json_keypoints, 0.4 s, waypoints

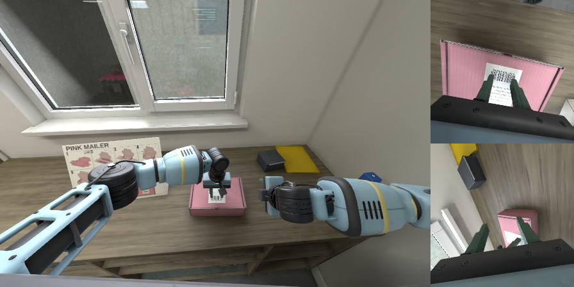R 432 -168 202, 65 4 -76, -76 -3 -65, 60. L 476 8 93, -6 0 -100, -4 100 0, 36. Base. Camera 119 2 679, 78 3 -63, 3 -100 0
{"right": {"points": [354.8, -172.7, 292.9, 463.0, -166.4, 227.6, 402.0, -168.9, 175.6]}, "left": {"points": [483.7, 8.2, 212.3, 475.1, 35.7, 92.6, 477.1, -20.1, 92.6]}, "base": [0.0, 0.0, 0.000]}

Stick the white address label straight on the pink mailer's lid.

{"right": {"points": [354.3, -172.2, 293.1, 462.6, -166.0, 227.9, 401.6, -168.4, 175.8]}, "left": {"points": [470.2, 10.1, 219.7, 461.0, 37.5, 100.0, 463.2, -18.3, 100.1]}}
